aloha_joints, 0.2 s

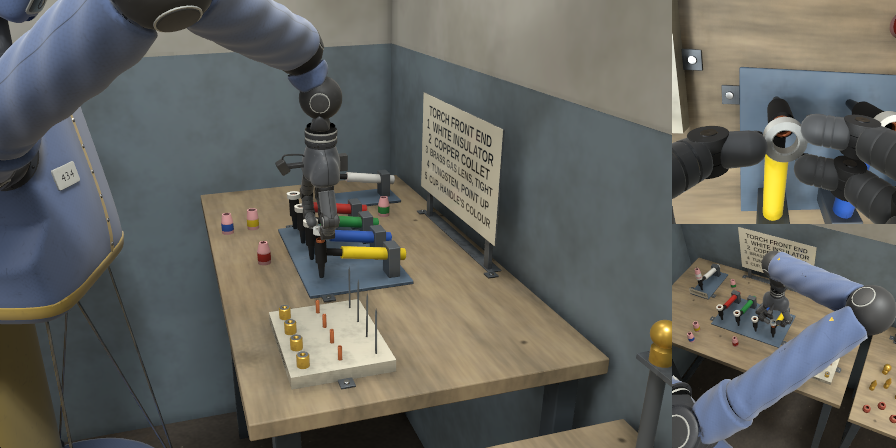R joints 125 27 -115 119 -63 25 74, 639 -42 124, -3 9 -100, -29 95 9, 20, tips 0 -23 158, 15 20 160, -15 18 160. Torso joints 537. Base. Camera 731 -1221 611, -5 93 -37, 100 4 -2
[2.185, 0.476, -2.012, 2.071, -1.098, 0.434, 1.292, 0.13, 0.000, -0.023, 0.158, 0.015, 0.020, 0.160, -0.015, 0.018, 0.160, 0.537, 0.000, 0.000, 0.000]

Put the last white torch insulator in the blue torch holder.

[2.169, 0.488, -2.019, 2.080, -1.076, 0.412, 1.292, 0.03, 0.000, -0.017, 0.156, 0.015, 0.014, 0.157, -0.015, 0.013, 0.158, 0.537, 0.000, 0.000, 0.000]
